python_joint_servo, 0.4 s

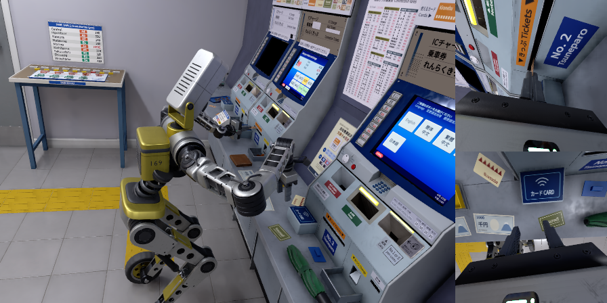R joints 132 77 -114 123 -81 91 -136, 374 -320 133, 20 0 -98, 0 -100 0, 47. L joints 90 74 -119 107 -32 -53 35, 571 413 89, 98 20 0, 0 0 -100, 0. Torso joints 239. Base. Camera -252 -1137 778, 37 82 -44, 93 -36 11
right.servo_j([2.311, 1.344, -1.995, 2.142, -1.419, 1.589, -2.367])
right.gripper.move(0.047)
left.servo_j([1.579, 1.293, -2.076, 1.874, -0.562, -0.920, 0.614])
left.gripper.move(0.000)
torso.move(0.239)
base.move(0.000, 0.000, 0.000)

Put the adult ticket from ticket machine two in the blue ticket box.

right.servo_j([2.310, 1.343, -1.995, 2.140, -1.420, 1.589, -2.367])
left.servo_j([1.632, 1.481, -2.034, 2.126, -0.439, -0.915, 0.392])
